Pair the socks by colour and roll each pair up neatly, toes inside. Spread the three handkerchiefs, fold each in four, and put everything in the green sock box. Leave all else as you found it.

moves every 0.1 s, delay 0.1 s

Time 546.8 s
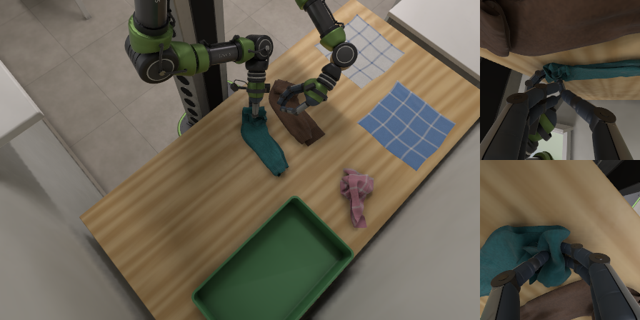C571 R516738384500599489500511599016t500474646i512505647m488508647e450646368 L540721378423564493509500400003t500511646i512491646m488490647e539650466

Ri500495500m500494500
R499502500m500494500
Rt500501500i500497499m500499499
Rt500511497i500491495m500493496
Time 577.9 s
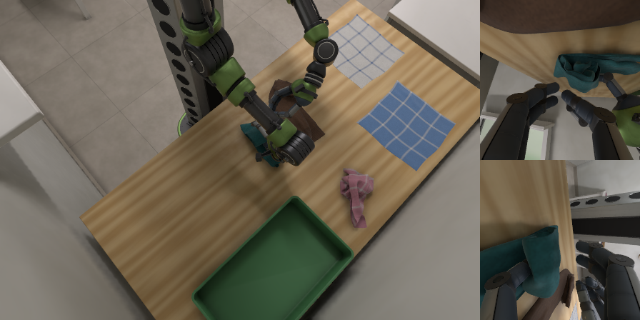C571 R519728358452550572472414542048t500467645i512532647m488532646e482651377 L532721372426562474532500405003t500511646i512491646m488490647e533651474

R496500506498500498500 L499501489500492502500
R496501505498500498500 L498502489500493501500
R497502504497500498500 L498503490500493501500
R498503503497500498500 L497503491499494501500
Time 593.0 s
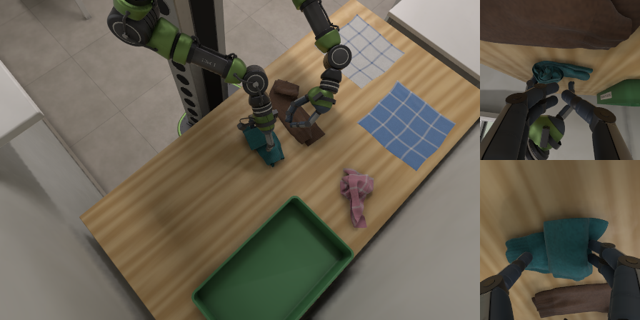C571 R522732354502600495457505590084t500448646i512550647m488550647e438643394 L547722363429559461548500412004t500511646i512490646m488490647e538650466

R505495490
R505495489
R505496490
R504496491500500501500
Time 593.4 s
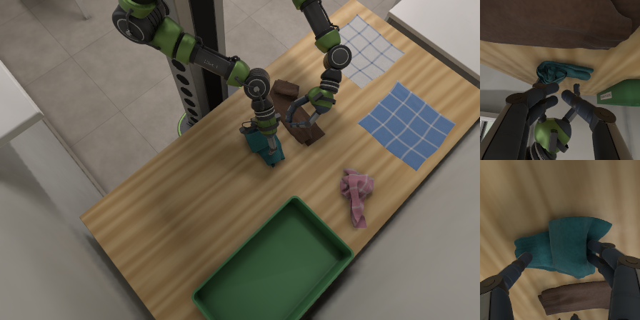C571 R524731350502600496457505590084t500448646i512550647m488550647e441644396 L547722363429559461548500412004t500511646i512490646m488490647e538650466

R503497494
hold
hold
hold
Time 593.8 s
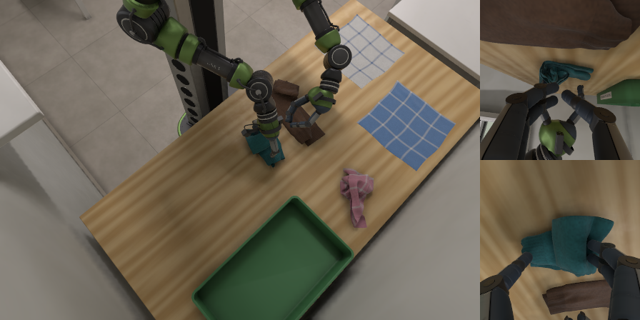C571 R525730348501600496457504590084t500448646i512550647m488550647e442644397 L547722363429559461548500412004t500511646i512490646m488490647e538650466

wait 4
R500499499
R501499497501500500500
R502498495
R503497493502500500500
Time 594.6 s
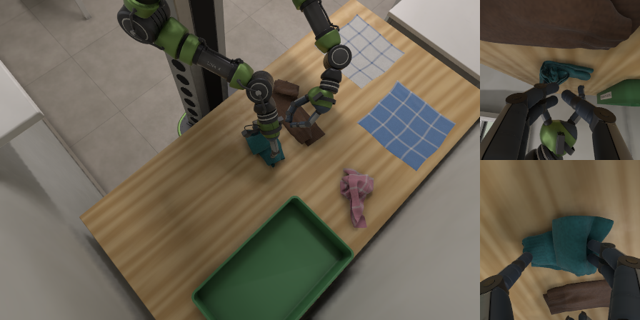C571 R526730347501600497457503590084t500448646i512550647m488550647e443644397 L547722363429559461548500412004t500511646i512490646m488490647e538650466

R504497492502500501500
R505497491502500501500
R505497491502500501500
R505498491502500500500
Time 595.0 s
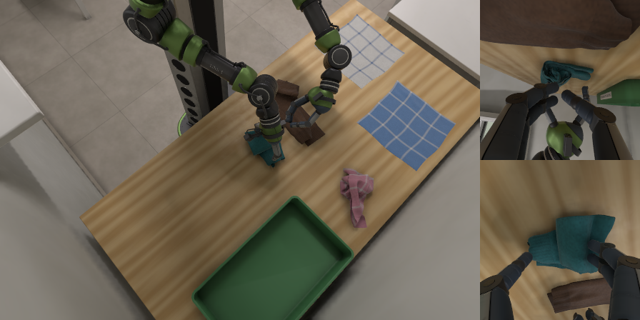C571 R527729344500600499457501590084t500448646i512550647m488550647e447646398 L547722363429559461548500412004t500511646i512490646m488490647e538650466

R505498492502500500500
R505499491502500501500
R505498491
R505499491501500501500
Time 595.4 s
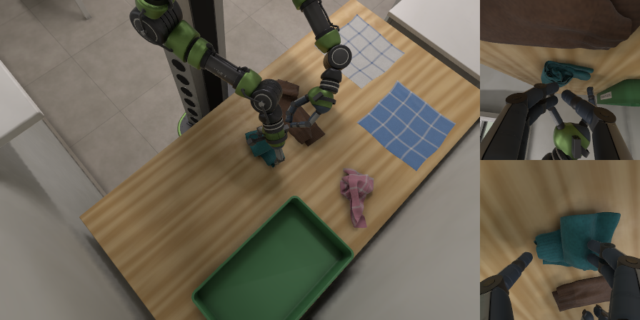C571 R529729341500600502457498590084t500448646i512550647m488550647e450646398 L547722363429559461548500412004t500511646i512490646m488490647e538650466

R505499492501500501500
R506499491
R506499491501500500500
R506500491502500500500
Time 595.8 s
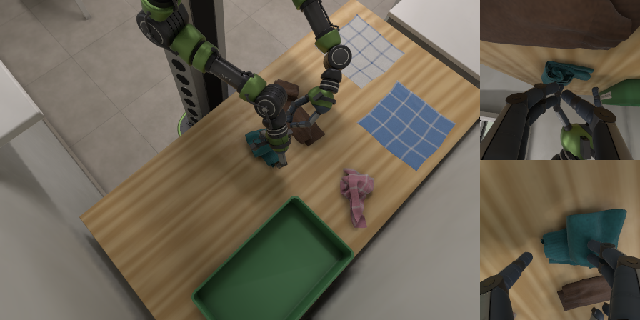C571 R531729338499600503457497590084t500448646i512550647m488550647e454648397 L547722363429559461548500412004t500511646i512490646m488490647e538650466

R506500491
R505501491502500501500
R505501492
R505501492501500501500
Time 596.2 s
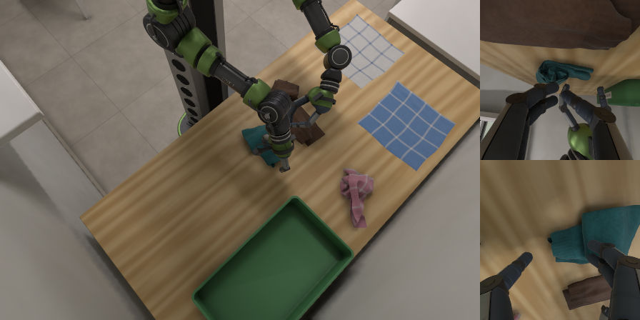C571 R533729335498600505457494590084t500448646i512550647m488550647e458649395 L547722363429559461548500412004t500511646i512490646m488490647e538650466

R504501494
R502501496
R502500498
hold
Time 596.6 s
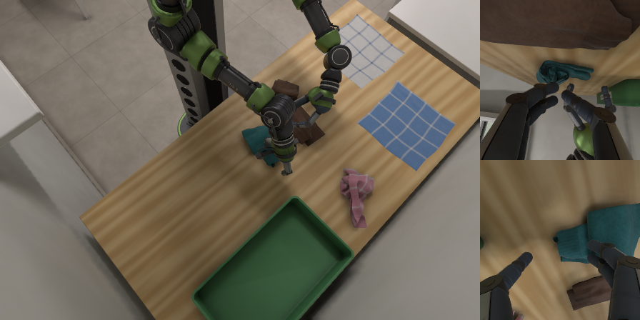C571 R534730332497600506457493590084t500448646i512550647m488550647e461649394 L547722363429559461548500412004t500511646i512490646m488490647e538650466

hold
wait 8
R498497501t500496500i500505500m500505500 L500499497501502499500
R497494502499500499500 L500499492501503498500
R496490503498500499500t500496500 L500499484501504497500
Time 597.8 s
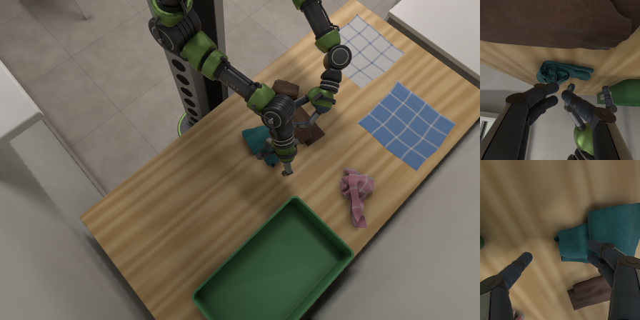C571 R534730332498600506457494590086t500448646i512551647m488551647e461649394 L547722363429559461548500412004t500511646i512490646m488490647e538650466

R495488505497500498500 L499499479501505496500
R493487508496500499500 L498498475502506496500
R490487512496500499500 L496498473503506496500
R488488516496500499500 L493499473503507495500
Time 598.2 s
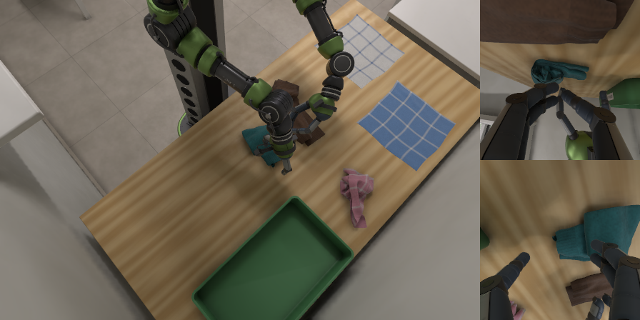C571 R533726334499600503457497590093t500444646i512554647m488554647e457649396 L547722357429562466543500410004t500511646i512490646m488490647e542648459

R486490520496500498500 L492500473503507494500
R485492523496500498500 L490500474502507494500
R485493525496500498500 L490501476502507494500
R485497526496500498500 L489503479502506494500
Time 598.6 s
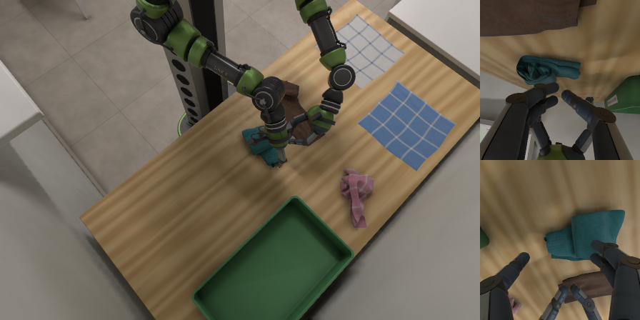C571 R529723339501600498457502590093t500444646i512554647m488554647e449646399 L545722347431567474535500406004t500511646i512490646m488490647e545645448

R485500526497501498500 L489504481502505494500
R484504526497502499500 L488505482501503496500
R484505524498503500500 L488504484
R487506521498504499500 L488505486
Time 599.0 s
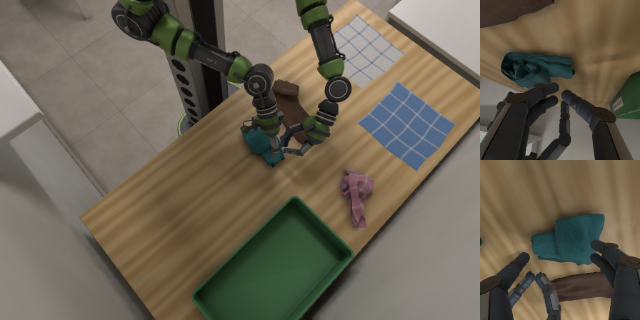C571 R524722348503600494458507591093t500444646i512554647m488554647e438642398 L541723340433572480529501404004t500511646i512490646m488490647e546640438

R492506517498504498500 L489506489
R495508513 L493506494
R496509508 L496504498
R497507505
